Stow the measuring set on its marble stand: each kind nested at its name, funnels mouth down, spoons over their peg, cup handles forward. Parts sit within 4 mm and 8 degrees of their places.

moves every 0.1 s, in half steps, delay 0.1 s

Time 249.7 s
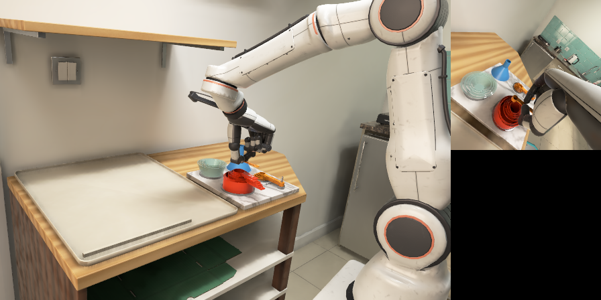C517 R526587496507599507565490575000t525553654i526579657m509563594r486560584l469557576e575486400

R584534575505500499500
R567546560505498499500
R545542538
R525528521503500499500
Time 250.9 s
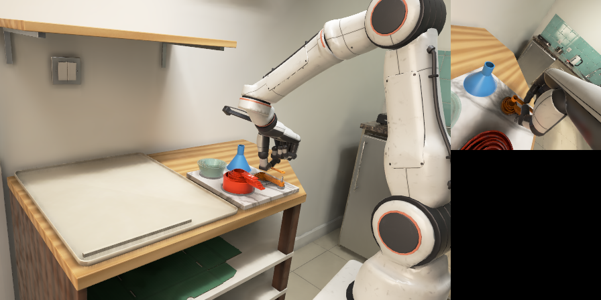C517 R547598515507599509564488576000t525553655i526579657m509563594r486560584l469557576e577487407

R499500497
hold
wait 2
R504502498501504498500
R505506496502508497500
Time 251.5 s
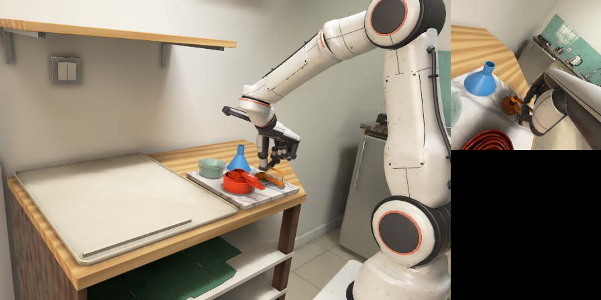C517 R547598515507599509564488576000t525553655i526579657m509563594r486560584l469557576e576487407

R503510495
R502512497
R503514499
R502516501
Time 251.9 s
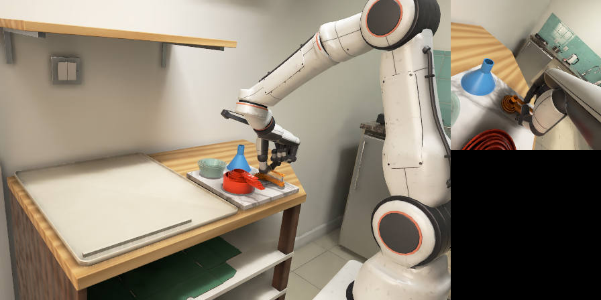C517 R548601514509599510567486573000t525553655i526579657m509563594r486560584l469557576e575488409

R501518498
R501518498
R501510498
hold
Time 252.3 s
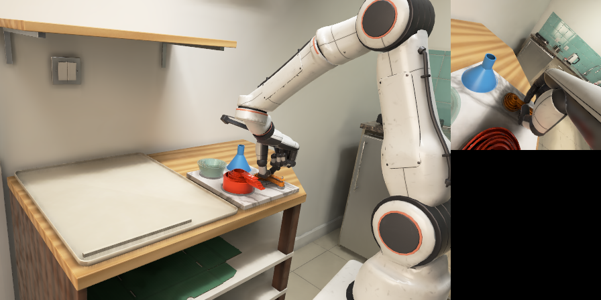C517 R548605515509599510567487573000t524553655i526579657m509563594r486560584l469557576e574488411

R501498498
hold
hold
Rt500501500i500498499
Rt501500500i500499500
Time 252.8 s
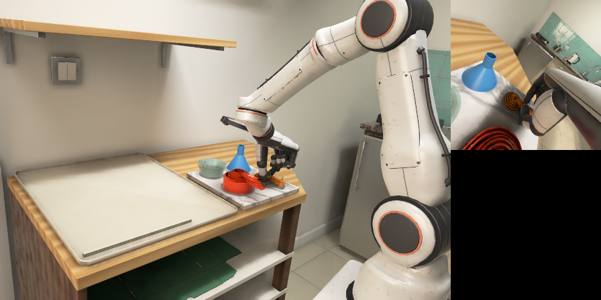C517 R548605514509599510567486573000t524553655i526579657m509563594r486560584l469557576e574488410

Rt500499500i500501500
Rt500498500i500502500
Rt500497500i500503500
Rt500494500i499507500m500500503r500499503l500499502
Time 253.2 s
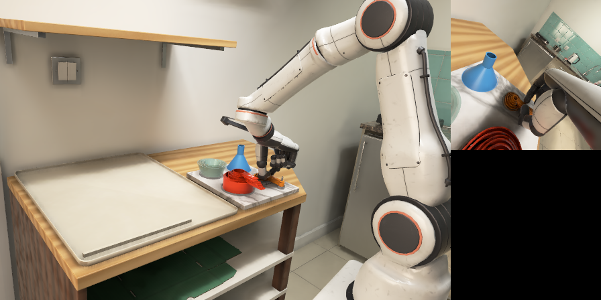C517 R548605514509599510567487573000t525552655i526580657m509563594r486560584l469557576e574488410

Rt500489501i499511500m500501505r500501504l500499505
Rt499485500i498515499m500502505r500501505l501499506
Rt497483505i497516503m500500503r500501504l501499505
Rt495484513i496516513m500498506l500500503
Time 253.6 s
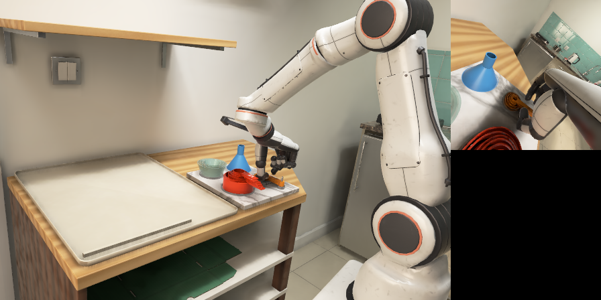C517 R548605514509599510567486573016t524540655i525592657m509564599r486560588l469556581e574488410

Rt498486519i498514519r500499502l500500502
Rm500499504
Rt501494507r500499502
Rt502495502i500500501r500499502
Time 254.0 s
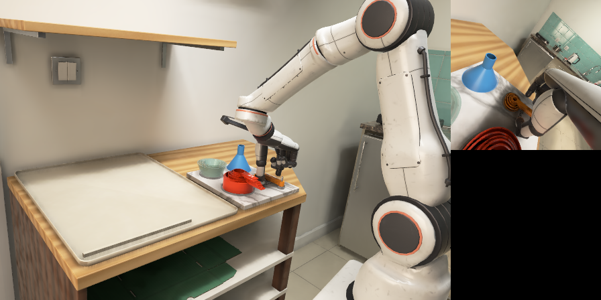C517 R548604515509599510567487573041t520525673i521612675m509562605r486559591l469556584e574488410

Rt502493500l501500500
Rt502493498r500499501
Rr500499501
hold
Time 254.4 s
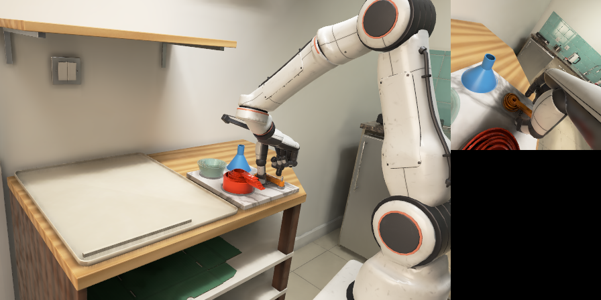C517 R548604515509599509567487574040t521526674i521612676m509562605r486558593l470556585e574488410

hold
Rt501495500
R498500499
R498492499t502496501
R500470496t501499501
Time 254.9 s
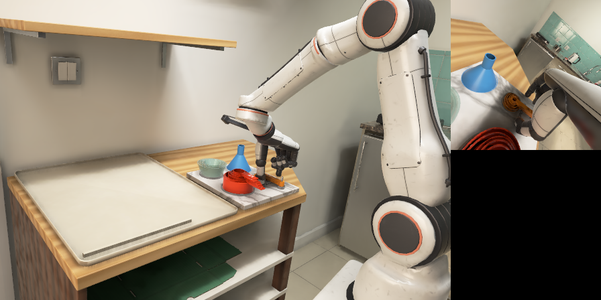C517 R548604515509599510567487574044t522522672i521612676m509562605r486557594l470556585e574488410

R502442492t500501502
R501424482t499500502
R498418471
R499418462t499500501
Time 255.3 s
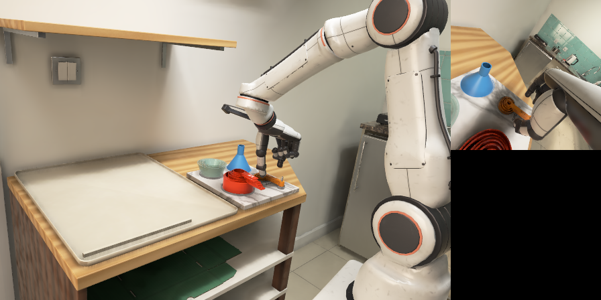C517 R548594513509599510567486573045t523521675i521612676m509562605r486557594l470556585e577486405

R500422461
R499436467
R499458478
R501482491
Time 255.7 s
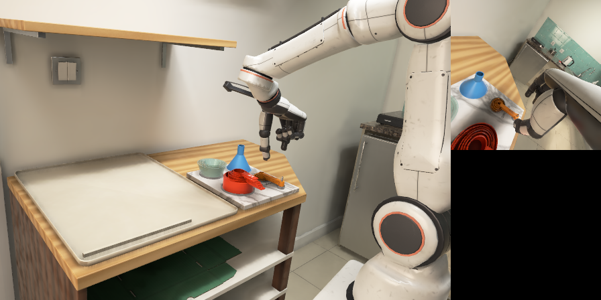C517 R547577505509599511567486573045t522521676i521612676m509562605r486557594l470556585e584484395

R502494497
hold
hold
hold
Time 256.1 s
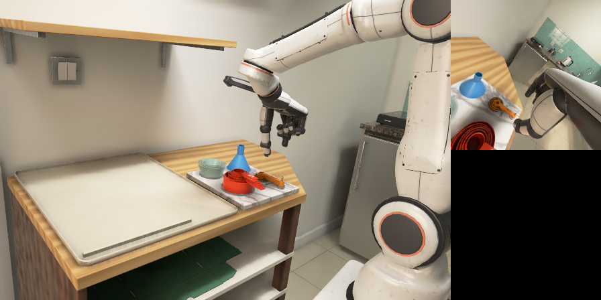C517 R547575504509599510567486573045t522521676i521612676m509562605r486557594l470556585e585483394

hold
hold
hold
hold
